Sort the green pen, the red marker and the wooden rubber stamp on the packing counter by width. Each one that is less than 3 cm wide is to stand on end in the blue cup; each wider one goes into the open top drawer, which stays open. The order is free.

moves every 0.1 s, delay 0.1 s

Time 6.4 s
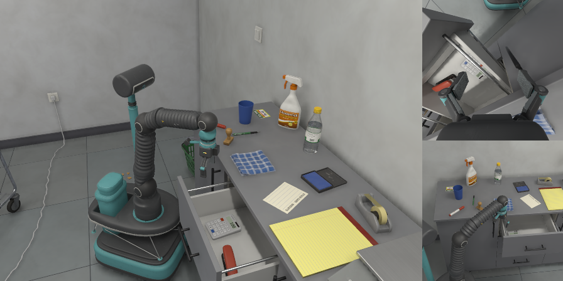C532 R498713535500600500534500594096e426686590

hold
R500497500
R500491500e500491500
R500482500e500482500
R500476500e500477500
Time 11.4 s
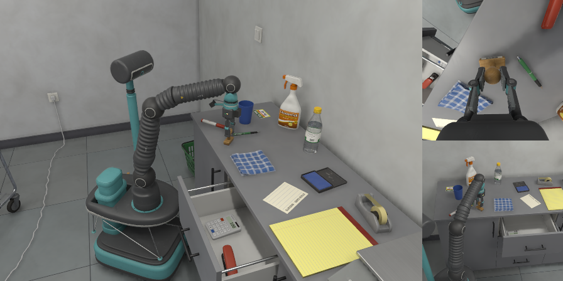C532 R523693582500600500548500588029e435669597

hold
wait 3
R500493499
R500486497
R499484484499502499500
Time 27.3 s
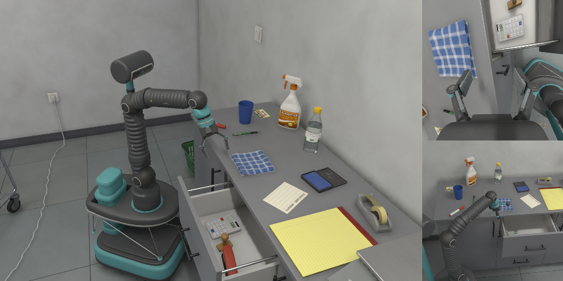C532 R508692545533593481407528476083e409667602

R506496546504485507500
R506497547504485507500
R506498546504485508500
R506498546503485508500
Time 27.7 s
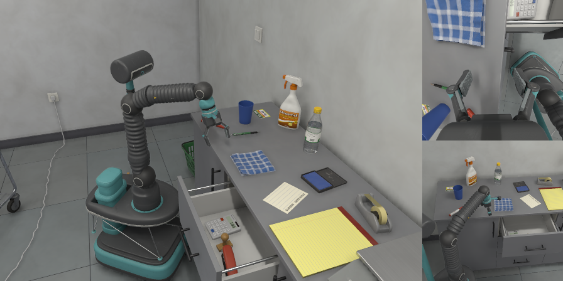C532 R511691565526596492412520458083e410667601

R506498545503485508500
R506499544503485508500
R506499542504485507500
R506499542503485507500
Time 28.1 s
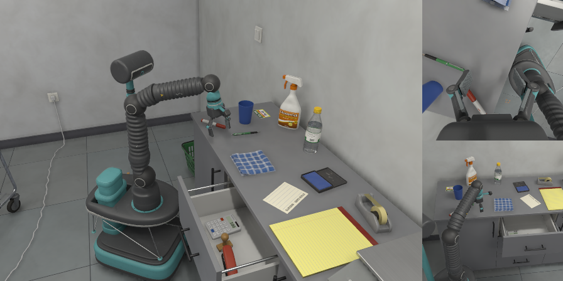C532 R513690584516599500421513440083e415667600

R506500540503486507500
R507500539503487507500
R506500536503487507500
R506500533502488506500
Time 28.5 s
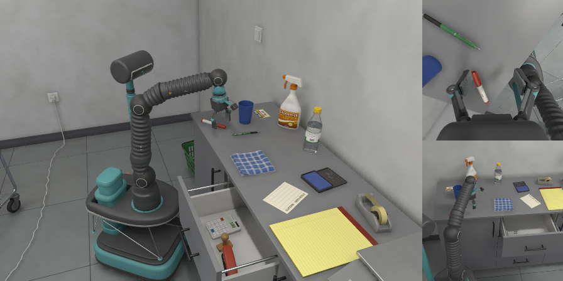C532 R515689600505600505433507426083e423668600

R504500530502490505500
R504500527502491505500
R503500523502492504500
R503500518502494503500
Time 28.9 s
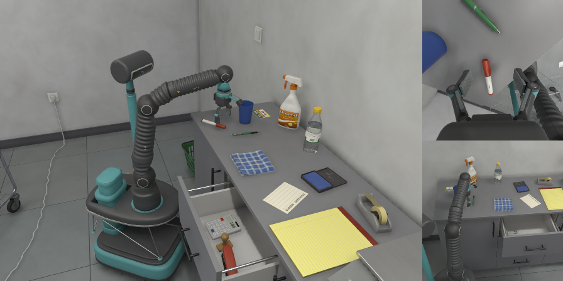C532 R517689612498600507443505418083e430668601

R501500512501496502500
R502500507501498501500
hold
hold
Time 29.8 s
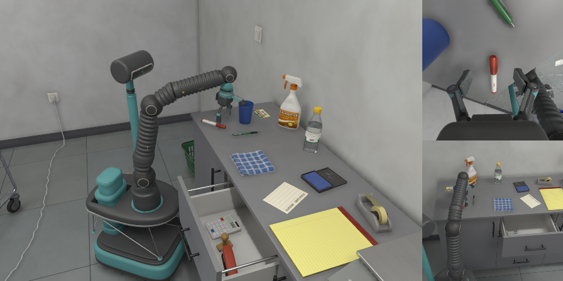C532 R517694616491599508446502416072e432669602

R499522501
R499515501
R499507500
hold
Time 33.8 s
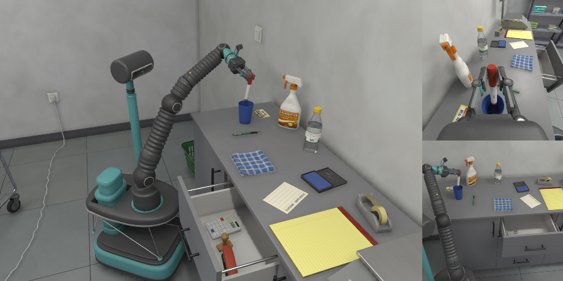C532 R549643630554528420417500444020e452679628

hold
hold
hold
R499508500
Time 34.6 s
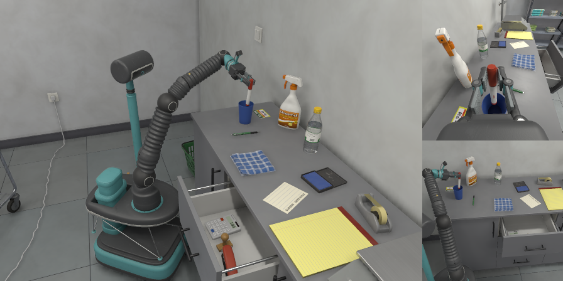C532 R549654630553526419417500445020e446675624

R500541500
R500538500
R500532499
R500523500
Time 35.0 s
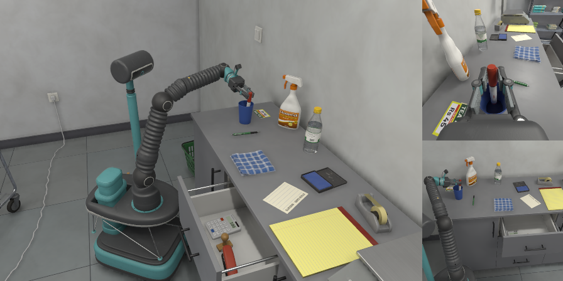C532 R549670630553526420417500445020e442673621

R499514500
R499506500
hold
hold
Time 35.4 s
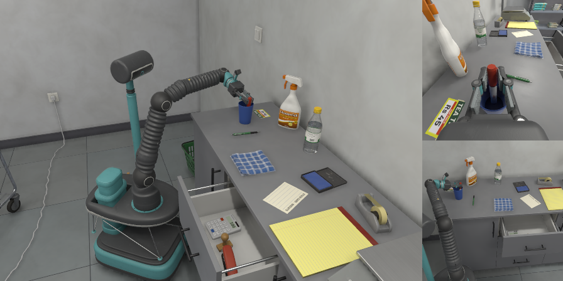C532 R549674630553527420417500445020e441673620

R500500500500500500515
hold
hold
hold
hold
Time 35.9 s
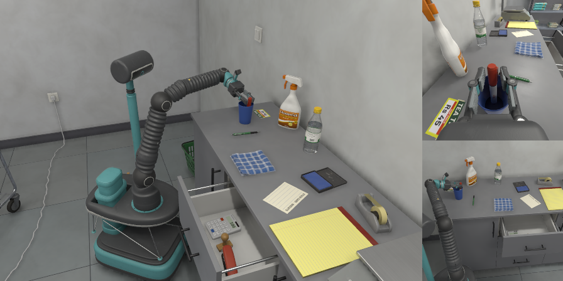C532 R549674630553527420417500445036e441673621

hold
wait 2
R497491504501501499500
R494482508502502498500
R491472513506505496500
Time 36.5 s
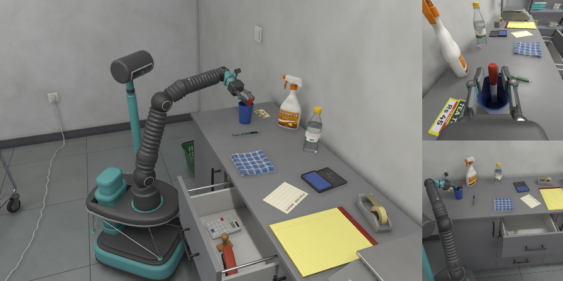C532 R548670632553527419416502446036e442673622

R489468514510509494500
R488473510513511493500
R488483503514512492500
R489491496514513492500
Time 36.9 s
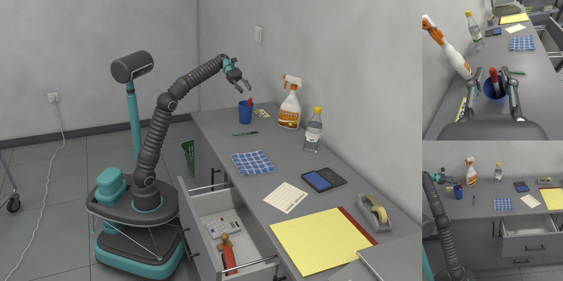C532 R543659636544537418410519460036e449678629

R491499492513513493500
R492505488513513494500
R492509485514513494500
R493513482514513494500
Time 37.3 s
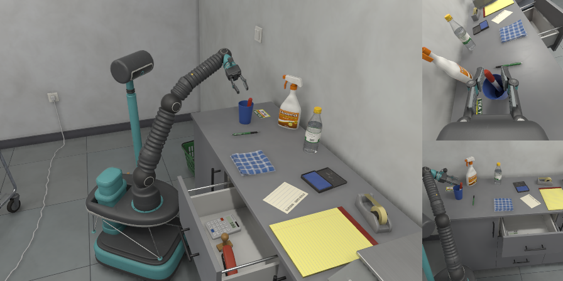C532 R540661631533550420407533483036e452679629

R493516480514513494500
R493518479514513494500
R494518479514513495500
R495518480514513495500
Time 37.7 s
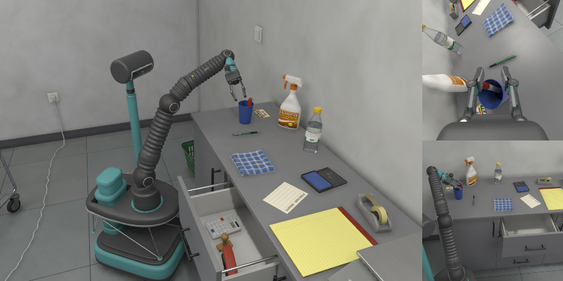C532 R537668623523563426410543508035e450676622

R496518480513514496500
R495517481513514496500
R496517482514514496500
R496515483514514496500
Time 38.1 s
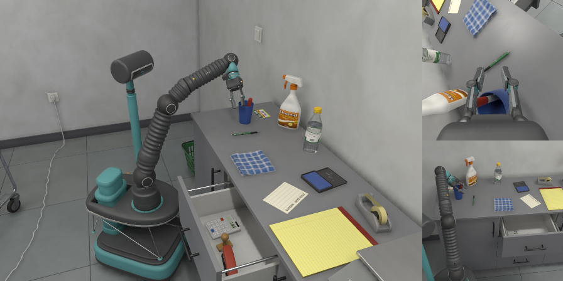C532 R535676614513575435417544535036e448675616

R497514484513514497500
R497513485513514497500
R498512486513515497500
R498511486513515498500
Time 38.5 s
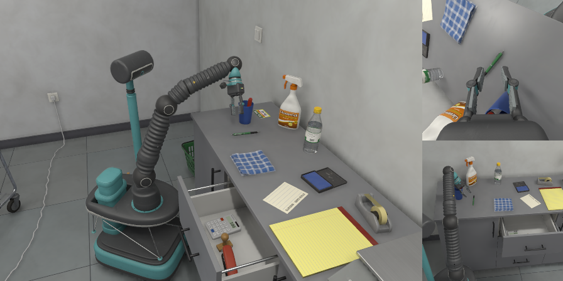C532 R534681608505586449429539559036e448674611

R498510487513514498500
R499509488514514497500
R499508490513515497500
R499508490513515497500
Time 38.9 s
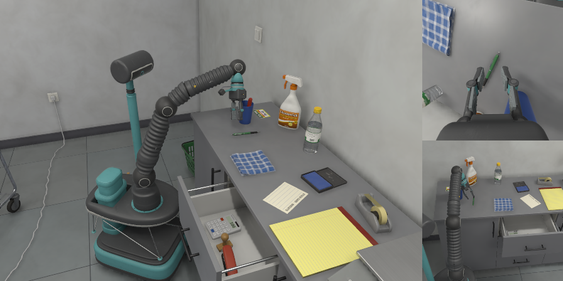C532 R533685603499594466446528579036e449674607

R499507491513514497500
R499505492513514497500
R500505494513515498500
R499504495513515498500
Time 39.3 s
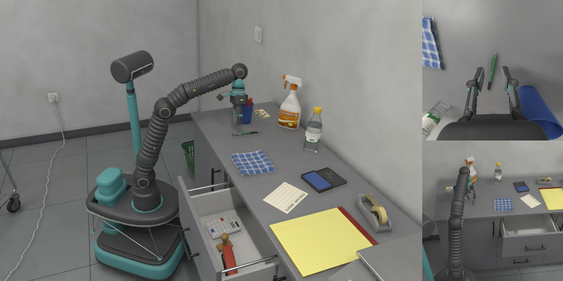C532 R533688600498599485465513593036e448673603

R500504495513514497500
R500502497510510498500
R500501498506506499500
hold
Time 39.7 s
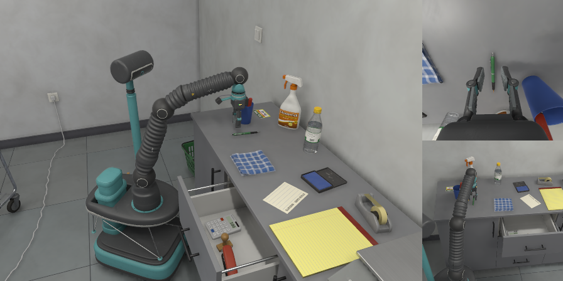C532 R533689598500600500480500598036e446672600

hold
hold
hold
R500509500
R500518500
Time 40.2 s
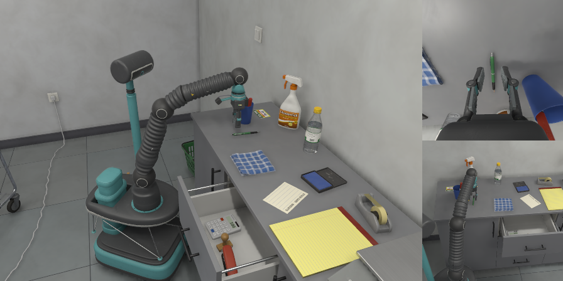C532 R533691598500600500481500598035e445672600

R500525500
R500528500
R500524500
R499515500
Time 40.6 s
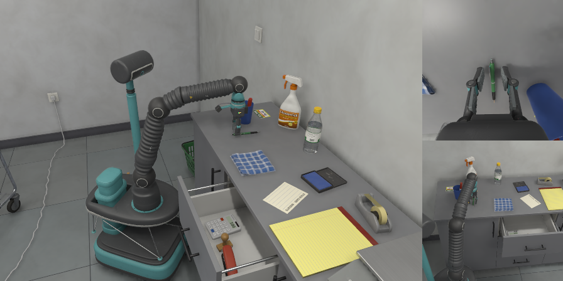C532 R533701598500600500481500598036e441671600

R500507500
hold
hold
R500500500500500500465
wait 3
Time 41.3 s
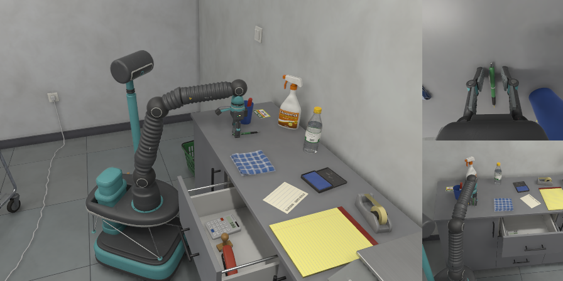C532 R533703598500600500481500598036e440671600

hold
hold
hold
hold
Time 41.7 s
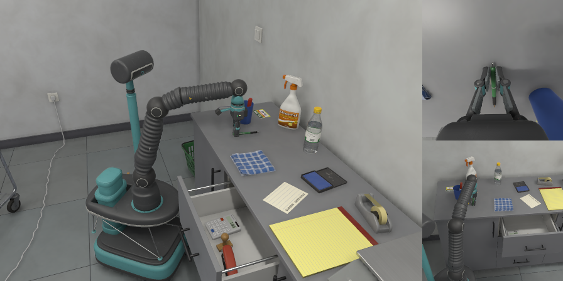C532 R533703598500600500481500598012e440671600

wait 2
R500493499499499500500
R500487499498498500500
R501483500494495500500
R503483501489492501500
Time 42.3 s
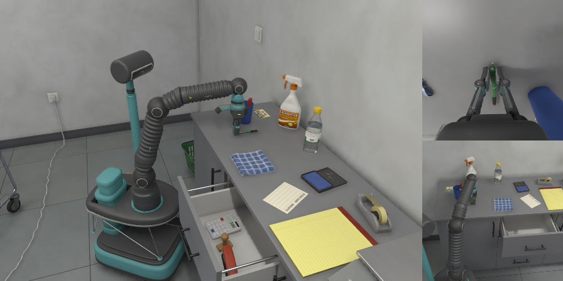C532 R533699598500600498478502598012e441671600

R504483502486490502500
R505483501485489502500
R506483502484488502500
R507482503484488502500
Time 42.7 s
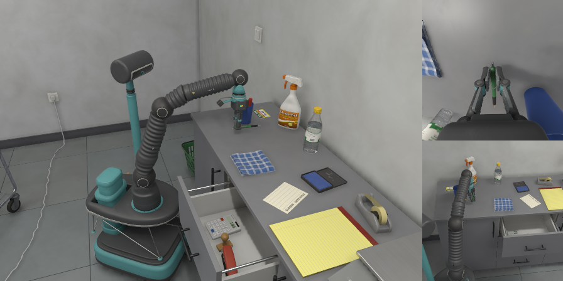C532 R535692599499598478464520591012e447673604

R508482504484488502500
R509481504484488502500
R509481505484488501500
R509481506484488501500
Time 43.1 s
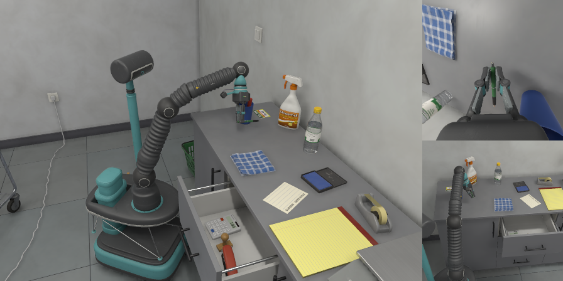C532 R538684600502590456448539576012e453675609

R509480507484488502500
R510479508484488502500
R509478509484488502500
R509478510484489503500
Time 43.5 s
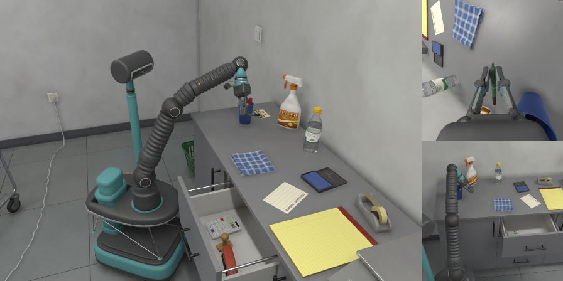C532 R542675604510578438435552555012e457678615

R509478512484489503500
R509477513484489503500
R508475515483489504500
R508475516483489505500
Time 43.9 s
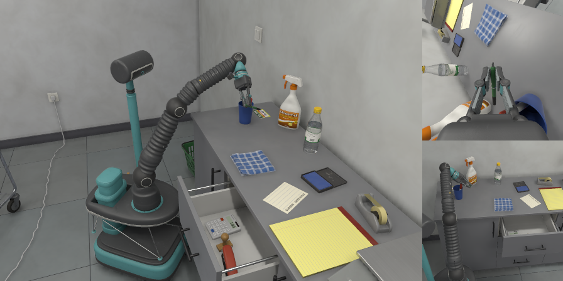C532 R546666609517562424425559531012e461681622

R506475519483490506500
R504475520484491506500
R503477522484491507500
R500478521483492508500
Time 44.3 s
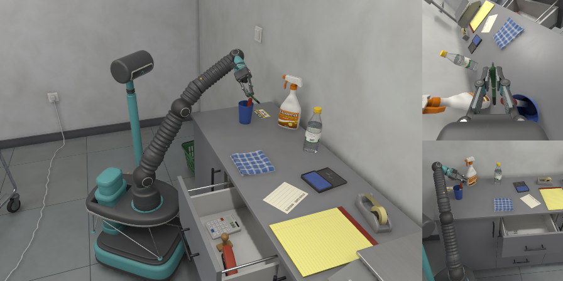C532 R548655617524545414417556506012e466687631

R497480522483492509500
R494483521483492509500
R491486519484493509500
R490488517484493509500
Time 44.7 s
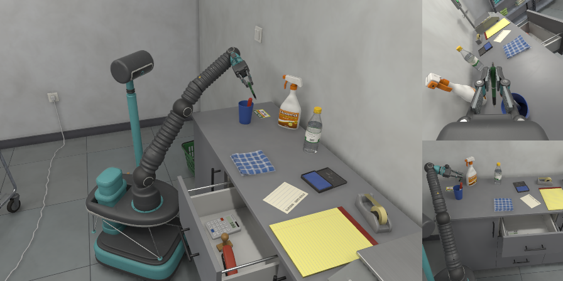C532 R546647626530526408411543483012e462686635

R489491515484493510500
R488493512485493510500
R489495509486494509500
R491497507487495508500
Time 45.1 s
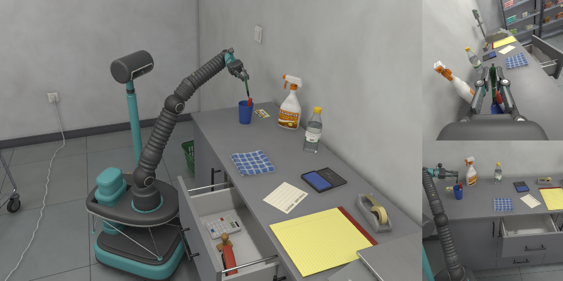C532 R542644632536510407409524467012e452680632

R493498504491496506500
R495499502495498503500
hold
hold
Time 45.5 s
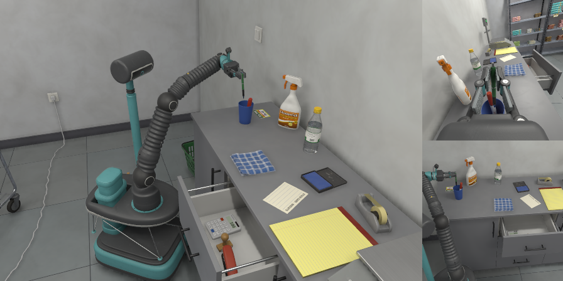C532 R539643634540502408409513460012e447677629

hold
R500508500
R500518500
R500528499500499501500
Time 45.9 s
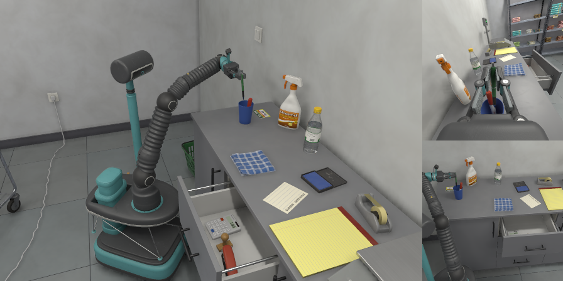C532 R539646634540501408409513460012e446676628

R500536499
R500541500
R500542500
R499538500
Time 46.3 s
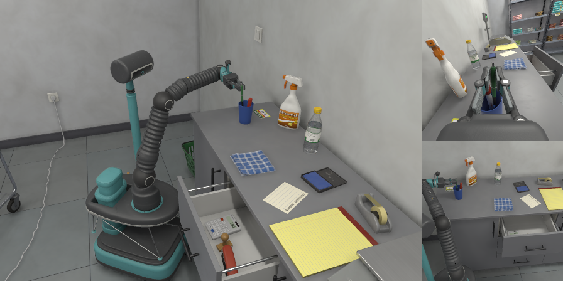C532 R539663634541501409409512459012e442674625

R499532499
R500523500
R500514500
R500507500
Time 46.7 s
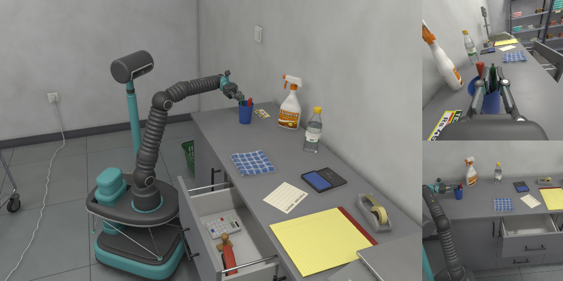C532 R539673634541502409409512460012e442674625

hold
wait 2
R500500500500500500515
hold
hold
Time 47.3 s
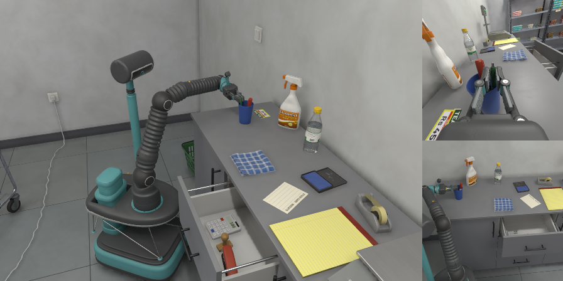C532 R539674634541502409409512460012e442674625

hold
hold
hold
hold
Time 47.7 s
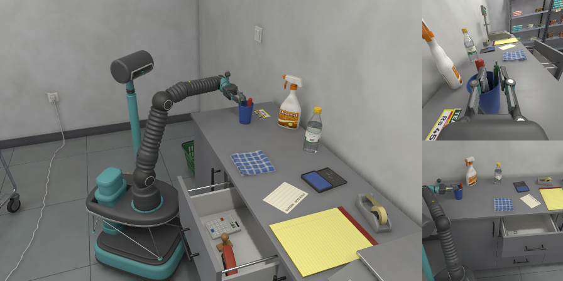C532 R539674634541502409409512460027e442674625

hold
hold
R496492505500500500540
R492484512500500500540
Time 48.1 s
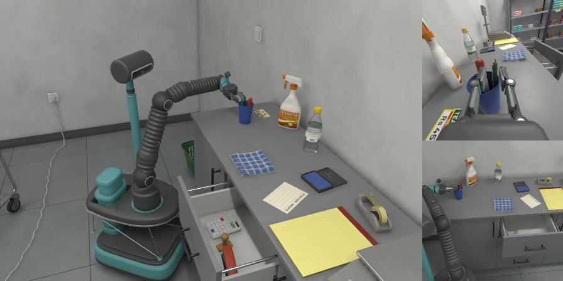C532 R539673635541502409409512460027e442674625

R488475519500500499540
R486469522500500500540
R485464517500500500540
R487464510500500500540
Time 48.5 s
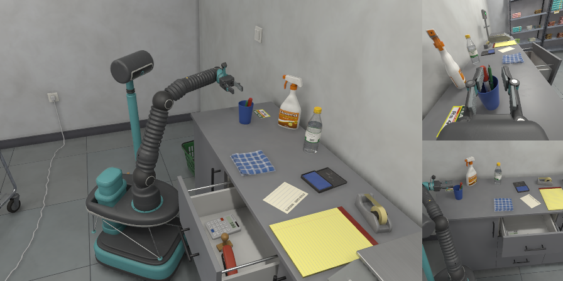C532 R533661643541502409409513460055e442675629

R491471503500500500540
R495480500499500500522
R498490499
hold
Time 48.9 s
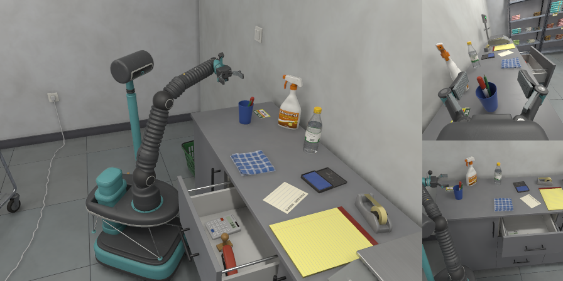C532 R530651644541502409409512460096e442676630

hold
hold
hold
hold
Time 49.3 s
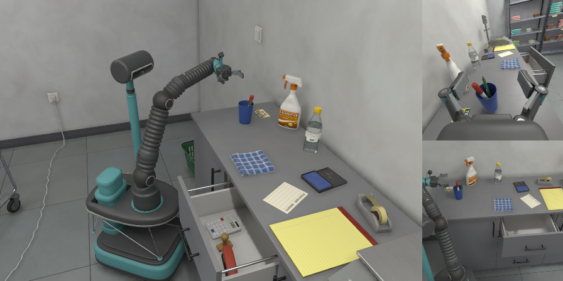C532 R530652644541502409409512460096e442676630

hold
hold
hold
hold
